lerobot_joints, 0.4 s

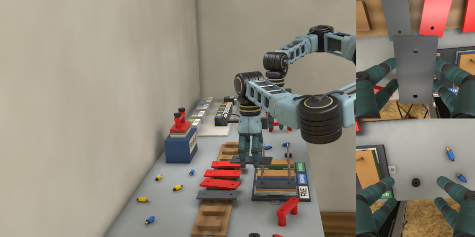R joints 108 65 -112 127 -87 81 -27, 384 -226 133, 0 0 -100, -4 -100 0, 61, tips 19 -38 131, 19 39 131, -19 38 131, -19 -39 131. L joints 71 44 -72 108 -102 99 -35, 453 158 125, 0 0 -100, -9 -100 0, 50, tips 19 33 130, 19 -33 131, -19 -33 131, -19 33 131. Torso joints 739. Base. Camera 366 1543 596, 20 -95 -24, -98 -19 -6
{"right_j1.pos": 108.3, "right_j2.pos": 64.7, "right_j3.pos": -112.3, "right_j4.pos": 126.8, "right_j5.pos": -87.5, "right_j6.pos": 80.7, "right_j7.pos": -27.2, "right_grip.pos": 54, "right_thumb_x.pos": 18.6, "right_thumb_y.pos": -38.3, "right_thumb_z.pos": 130.6, "right_index_x.pos": 18.6, "right_index_y.pos": 38.6, "right_index_z.pos": 131.1, "right_middle_x.pos": -18.6, "right_middle_y.pos": 38.3, "right_middle_z.pos": 130.9, "right_ring_x.pos": -18.6, "right_ring_y.pos": -38.6, "right_ring_z.pos": 131.0, "left_j1.pos": 71.2, "left_j2.pos": 43.9, "left_j3.pos": -71.6, "left_j4.pos": 107.6, "left_j5.pos": -101.9, "left_j6.pos": 98.8, "left_j7.pos": -34.7, "left_grip.pos": 44, "left_thumb_x.pos": 18.5, "left_thumb_y.pos": 32.5, "left_thumb_z.pos": 130.4, "left_index_x.pos": 18.6, "left_index_y.pos": -33.4, "left_index_z.pos": 131.0, "left_middle_x.pos": -18.6, "left_middle_y.pos": -33.1, "left_middle_z.pos": 130.9, "left_ring_x.pos": -18.6, "left_ring_y.pos": 32.9, "left_ring_z.pos": 130.8, "t1.pos": 738.9, "forward.pos": 0.0, "left.pos": 0.0, "turn_left.pos": 0.0}

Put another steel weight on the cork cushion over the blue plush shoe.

{"right_j1.pos": 108.1, "right_j2.pos": 64.7, "right_j3.pos": -112.5, "right_j4.pos": 126.8, "right_j5.pos": -87.7, "right_j6.pos": 80.5, "right_j7.pos": -27.1, "right_grip.pos": 54, "right_thumb_x.pos": 18.5, "right_thumb_y.pos": -38.6, "right_thumb_z.pos": 130.6, "right_index_x.pos": 18.6, "right_index_y.pos": 38.1, "right_index_z.pos": 131.0, "right_middle_x.pos": -18.6, "right_middle_y.pos": 37.7, "right_middle_z.pos": 130.8, "right_ring_x.pos": -18.6, "right_ring_y.pos": -38.9, "right_ring_z.pos": 131.0, "left_j1.pos": 70.9, "left_j2.pos": 34.3, "left_j3.pos": -74.4, "left_j4.pos": 115.6, "left_j5.pos": -102.5, "left_j6.pos": 100.6, "left_j7.pos": -12.3, "left_grip.pos": 31, "left_thumb_x.pos": 18.5, "left_thumb_y.pos": 13.8, "left_thumb_z.pos": 125.6, "left_index_x.pos": 18.6, "left_index_y.pos": -3.2, "left_index_z.pos": 122.2, "left_middle_x.pos": -18.6, "left_middle_y.pos": -3.0, "left_middle_z.pos": 122.1, "left_ring_x.pos": -18.6, "left_ring_y.pos": 3.4, "left_ring_z.pos": 121.9, "t1.pos": 740.2, "forward.pos": 0.0, "left.pos": 0.0, "turn_left.pos": 0.0}
